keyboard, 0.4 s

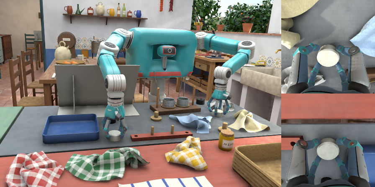R -90 425 914, -1 100 0, -86 -1 52, 58, tips 0 -35 123, 36 0 123, 0 37 123, -36 0 123. L 444 425 1253, 1 100 0, -51 1 -86, 58, tips 0 35 123, 36 0 123, 0 -36 123, -36 0 123. Base. Camera 452, 1 26 96, 100 -4 0

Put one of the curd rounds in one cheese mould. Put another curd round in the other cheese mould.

R> x22 thumb 0 6 -2 index -8 0 -2 middle 0 -8 -2 ring 8 0 -2 L> x22 thumb 0 -6 -2 index -7 0 -2 middle 0 8 -2 ring 8 0 -2
